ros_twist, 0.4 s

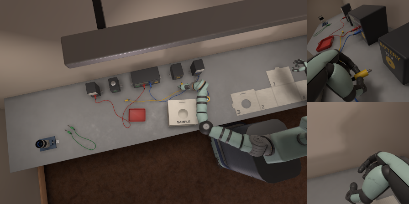R 523 -254 218, 45 64 -62, 82 -58 0, 15, tips 14 20 90, 14 59 91, 5 37 62. L 613 504 63, 37 1 -93, 3 -100 1, 1, tips 14 -29 90, 16 -46 92, 6 -37 53. Base. Camera 269 826 1510, 19 -5 -98, -25 -97 0

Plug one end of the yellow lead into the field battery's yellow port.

right_twist: {linear: {x: 0.000, y: 0.000, z: 0.000}, angular: {x: 0.00, y: 0.00, z: 0.00}}
right_gripper: {position: 0.016}
right_thumb: {thumb_x: 0.000, thumb_y: 0.000, thumb_z: 0.000}
right_index: {index_x: 0.000, index_y: 0.000, index_z: 0.000}
right_middle: {middle_x: 0.000, middle_y: 0.000, middle_z: 0.000}
left_twist: {linear: {x: 0.085, y: 0.025, z: -0.056}, angular: {x: 0.01, y: -0.06, z: -0.02}}
left_gripper: {position: 0.000}
left_thumb: {thumb_x: 0.000, thumb_y: 0.000, thumb_z: 0.000}
left_index: {index_x: 0.000, index_y: 0.000, index_z: 0.000}
left_middle: {middle_x: 0.000, middle_y: 0.000, middle_z: 0.000}
cmd_vel: {linear: {x: 0.000, y: 0.000}, angular: {z: 0.000}}
